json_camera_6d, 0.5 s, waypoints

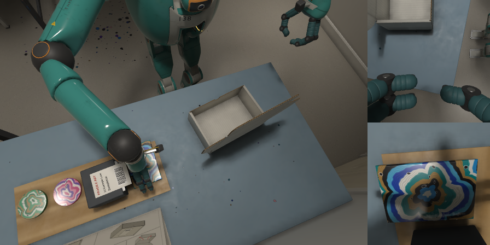R -145 131 661, -6 34 94, 33 90 -30, 126, tips 0 -94 133, 12 93 134, -12 93 134. L 350 -275 657, -19 55 82, -46 -78 42, 24, tips 0 21 130, 12 -20 131, -12 -20 130. Base. Camera 742, 4 -34 -94
{"right": {"position": [-0.145, 0.131, 0.661], "rotation": [0.943, -0.289, 0.165, 0.327, 0.896, -0.301], "gripper": 0.126, "thumb": [0.000, -0.094, 0.133], "index": [0.012, 0.093, 0.134], "middle": [-0.012, 0.093, 0.134]}, "left": {"position": [0.350, -0.275, 0.657], "rotation": [-0.866, 0.297, -0.402, -0.461, -0.784, 0.416], "gripper": 0.024, "thumb": [0.000, 0.021, 0.130], "index": [0.012, -0.020, 0.131], "middle": [-0.012, -0.020, 0.130]}, "base": [0.000, 0.000, 0.000]}

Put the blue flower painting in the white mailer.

{"right": {"position": [-0.147, 0.147, 0.707], "rotation": [0.942, -0.292, 0.167, 0.331, 0.895, -0.299], "gripper": 0.126, "thumb": [0.000, -0.094, 0.133], "index": [0.012, 0.092, 0.135], "middle": [-0.012, 0.092, 0.135]}, "left": {"position": [0.351, -0.274, 0.657], "rotation": [-0.866, 0.297, -0.402, -0.462, -0.784, 0.415], "gripper": 0.024, "thumb": [0.000, 0.021, 0.130], "index": [0.012, -0.020, 0.130], "middle": [-0.012, -0.020, 0.131]}, "base": [0.000, 0.000, 0.000]}
